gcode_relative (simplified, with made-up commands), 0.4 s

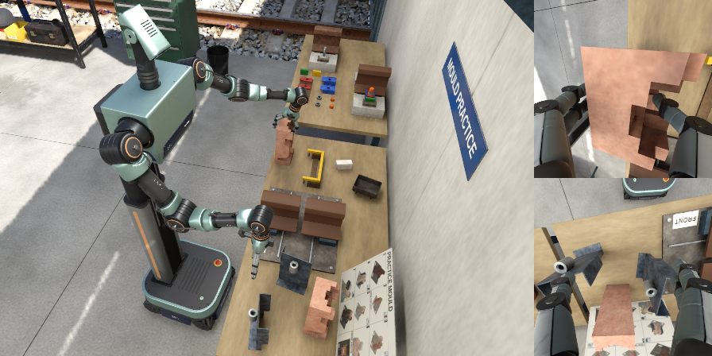R 524 -226 287, 0 0 -100, 0 100 0, 126, tips 0 -75 146, 12 74 147, -12 74 147. L 374 618 201, -31 -1 -95, 95 5 -31, 80, tips 0 49 145, 12 -48 147, -12 -48 147. Base. Camera 736 -901 1469, -19 66 -73, 95 31 2

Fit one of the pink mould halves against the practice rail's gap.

T2 G91 G1 X0.1 Y-0.3 Z-9.5 A0.0 B0.0 C0.0 S80.2
